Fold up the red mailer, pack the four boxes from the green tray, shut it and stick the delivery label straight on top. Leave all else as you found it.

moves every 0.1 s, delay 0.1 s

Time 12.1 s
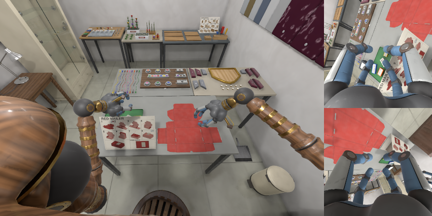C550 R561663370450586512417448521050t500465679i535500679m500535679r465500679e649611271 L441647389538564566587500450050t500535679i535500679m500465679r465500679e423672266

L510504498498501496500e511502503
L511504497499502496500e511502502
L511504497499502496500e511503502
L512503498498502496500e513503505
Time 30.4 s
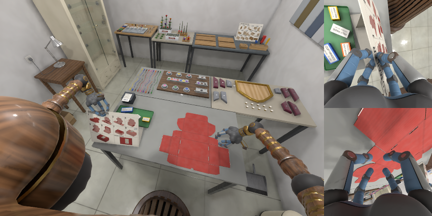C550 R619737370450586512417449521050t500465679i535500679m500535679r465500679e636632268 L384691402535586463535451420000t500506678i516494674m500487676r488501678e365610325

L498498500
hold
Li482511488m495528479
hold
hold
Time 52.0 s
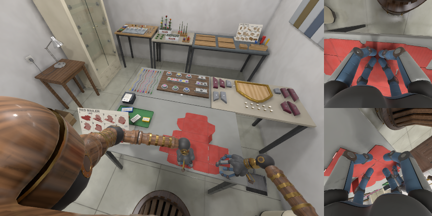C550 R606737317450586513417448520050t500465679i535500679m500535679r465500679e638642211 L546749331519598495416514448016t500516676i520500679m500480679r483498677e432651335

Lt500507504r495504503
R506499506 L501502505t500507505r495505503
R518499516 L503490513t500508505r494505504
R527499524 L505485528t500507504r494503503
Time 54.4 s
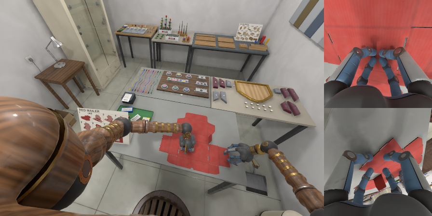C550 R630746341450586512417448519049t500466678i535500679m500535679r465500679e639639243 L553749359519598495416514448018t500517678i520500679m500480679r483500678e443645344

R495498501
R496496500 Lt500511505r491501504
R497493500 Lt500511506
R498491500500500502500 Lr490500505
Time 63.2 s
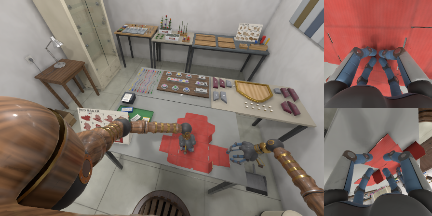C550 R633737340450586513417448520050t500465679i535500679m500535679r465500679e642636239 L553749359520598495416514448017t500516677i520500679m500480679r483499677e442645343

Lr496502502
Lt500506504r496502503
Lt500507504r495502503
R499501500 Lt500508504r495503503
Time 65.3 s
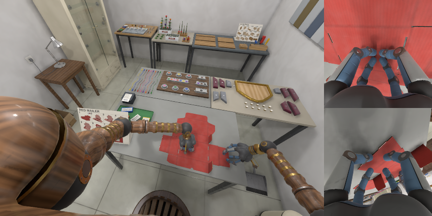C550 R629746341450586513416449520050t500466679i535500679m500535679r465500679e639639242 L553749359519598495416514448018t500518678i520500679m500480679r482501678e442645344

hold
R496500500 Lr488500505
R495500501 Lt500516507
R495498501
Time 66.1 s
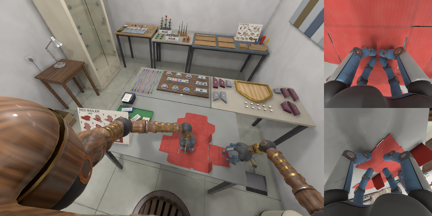C550 R627744342449585512417448519054t500461680i535500679m500535679r465500679e639639241 L553749359519598495416514448019t500518678i520500679m500480679r481501678e442645344

R497489501502500507500t500505498
R496488501502500508500
R493487501502500508500t500507497 Lr486498506
R490486502502500507500t500508497
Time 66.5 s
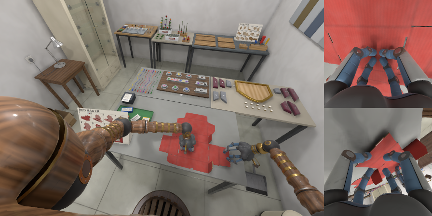C550 R627739342442580514422440519055t500460680i535500679m500535679r465500679e639639241 L552749359519598495416514448019t500519678i520500679m500480679r481501678e442645344

R487486502501500507500t500509497e500500502
R483487503501500507500t500510497e499501503 Lr486497506
R480489504502499508500t500510497e496504503
R477492504502499509500e493507505
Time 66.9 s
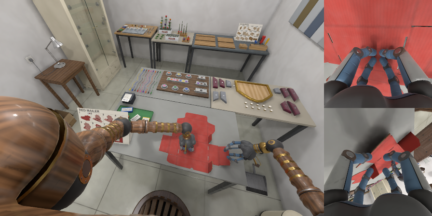C550 R624732343436576516427434518047t500468677i535500679m500535679r465500679e639639240 L552749359519598495416514448019t500519678i520500679m500480679r481501679e442645344

R477494505502500508500t500500501e492508504 Lt500516506
R478495505501500506500t500495503e493507503 Lr485497506
R478497504501500504500t500492505e494506503 Lr485496506
R479500504501500503500t500490505 Lt500515506
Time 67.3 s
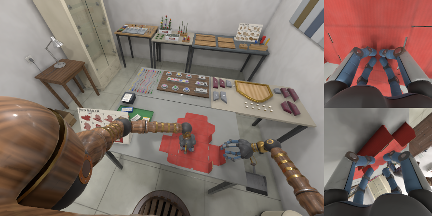C550 R617729344430570517432428516040t500475674i535500679m500535679r465500679e638641240 L553748359520598495416514448019t500519678i520500679m500480679r481501678e442645344

R480503504t500488505
R481506504500500502500t500487505
R485505503500500501500t500485506 Lr484495507
R499494499500500499500t500484506 Lt500515507
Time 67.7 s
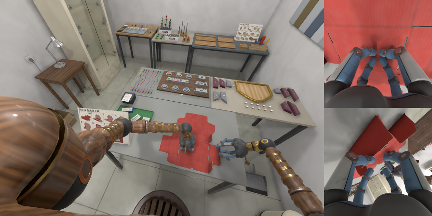C550 R608729347428567517435426516042t500473676i535500679m500535679r465500679e635644240 L553749359520598495416514448019t500519678i520500679m500480679r481501678e443645344

R514482496499500496500t500483506
R520481494499500494500t500486505e517485493
R517486495499500494500 Lr484494507
R512491497499500496500t500504498 Lr483494507
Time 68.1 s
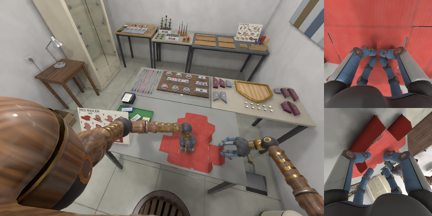C550 R613723345433572517430431516059t500456682i535500679m500535679r465500679e641639236 L553748359519598495416514448019t500519678i520500679m500480679r481501678e442645344

R506494499499500498500t500509497
Rt500508497
Lt500515507r483493507
Rt500502499
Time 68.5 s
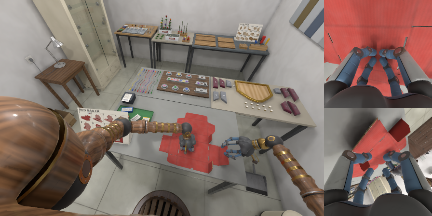C550 R616721344435574516428433517051t500464679i535500679m500535679r465500679e642637236 L553748359519598495416514448019t500519678i520500679m500480679r481501678e442645343

hold
Lt500515506r483494507
hold
Lr482494507
R499500500
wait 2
R487500506496506496500t500503500i497500500m500497500r503500500 L496496501501502498500t500517506i503500500m500497500r479493507
R475501512492512493500t500508500i492500500m500492500r508500500 L493483505501504497500t500524505i509500500m500492500r472493506
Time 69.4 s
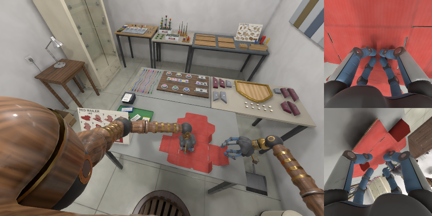C550 R614721345437576516427435522049t500466679i534500679m500534679r466500679e641638235 L552747359520598496415515449027t500526681i520500679m500480679r473496682e441645343

R470501513491514492500t500512500i488500500m500488500r512500500 L487481513502508495500t500525501i514500500m500487500r472498501e479489509
R471500513491514491500t500512500i488500500m500488500r512500500 L482486518503512493500t500505497i512500500m500488500r496504496e475487509
R471500513491514491500t500506497i490500496m500490496r510500496 L480492520503513493500t500494496r508506495e476489506
R472502514491515492500t500501500i498500500m500498500r502500500 L481495520503513493500t500489497r513505496e479490505
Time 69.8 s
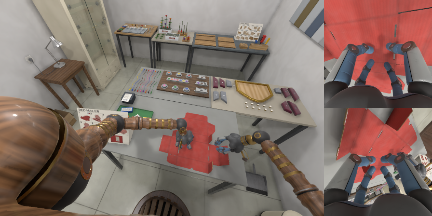C550 R602722351451586517427450546023t500479678i521500678m500521678r479500678e641637237 L546741366528596496410524463054t500541681i533500679m500467679r457497681e430640346

R474506516491515492500t500502499i496500498m500496498r504500498 L481496522504513493500e480490505
R475509519491514492500t500510496i486500493m500486493r514500493 L481497522504513493500
R475513523491514492500t500502501i499500501m500499501r501500501 L482497522503513493500
R477517526491515492500t500503499i495500498m500495498r505500498e483499547 L482497522503513493500
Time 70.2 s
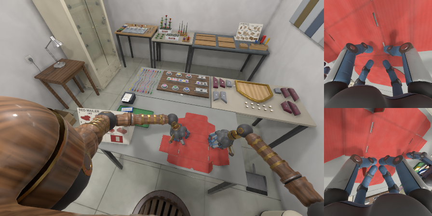C550 R592727360465593513434466567009t500485676i513500675m500513675r487500675e638637251 L539740376537593495408535483049t500535679i534500679m500466679r465500679e421636347

R481524530491514492500t500495503i507500504m500507504r493500504e476500552 L482497521504513493500
R485530534493512493500e463509551 L481497521504513493500
R489534533494510494500t500497502i505500503r495500503e458510547 L482497521504513494500
R493536527496508495500e462503545 L482496521504513494500
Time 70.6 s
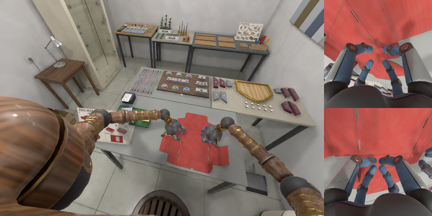C550 R586740374477597506446482582019t500480679i519500678m500519678r481500678e624639272 L531738385545589492411545504049t500535679i534500679m500466679r465500679e415632348

R497530517498505497500 L485496518503512494500
R499522506500502498500 L488497515503509495500
R501514500 L492498509502506497500
R500510497 L496498504501504498500
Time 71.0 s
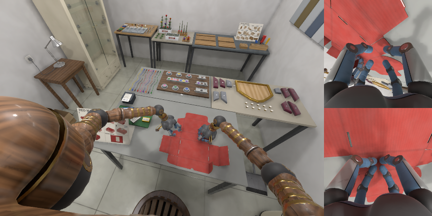C550 R586749379480598504449486585017t500483677i520500679m500520678r482500678e617640281 L526737392550586488416551519049t500535679i534500679m500466679r465500679e413632347

R500510498t500496502 L499500501
Rt500495503r497499502
Rt500494504r496498503
Rt500493504r495498503
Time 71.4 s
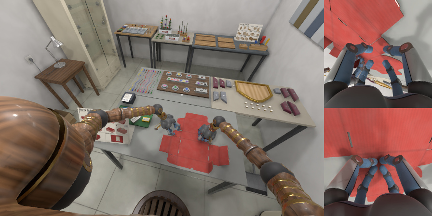C550 R586749380481598505449486585016t500484676i520500679m500520678r483501677e616640282 L526737393550585488417552520049t500535679i534500679m500466679r465500679e413632348

Rt500492504r494498503
Rt500491505r494498504
Rt500491505r493498504 L501500500
Rt500490505r492498504 L502500500
Rt500490505r492499504
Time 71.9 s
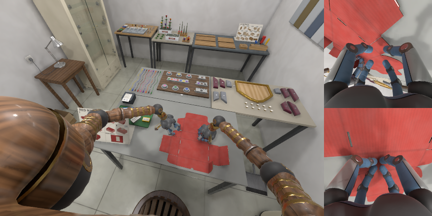C550 R586749380481598504449486585017t500483677i520500679m500520678r483500677e616639282 L526737394550586488417552520049t500535679i534500679m500466679r465500679e414633348

Rt500489506r491499505
Rt500488506r490499505
hold
Rt500487506r489499505 L501507500
Rt500487507 L503521499
Rt500486507r488500505 L505526498e517511497
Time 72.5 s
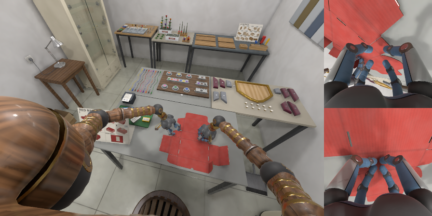C550 R586749380481598504449486585017t500483677i520500679m500520678r483499678e617639282 L527740394550586488417552520049t500535679i534500679m500466679r465500679e416635347

Rr487500505 L505516498
Rt500486507 L505505499
Rt500485507r487500505 L506501498
L506500497
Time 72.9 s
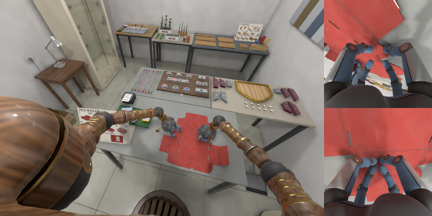C550 R586748380481598504449486585018t500482678i520500679m500520678r482499678e616639282 L528746393550586488417552520048t500534679i534500679m500466679r465500679e419636347

Rt500484507 L506500497
Rr488501506 L506500497t500501500
Rt500484507 L506497497
Rt500484507 L505494497
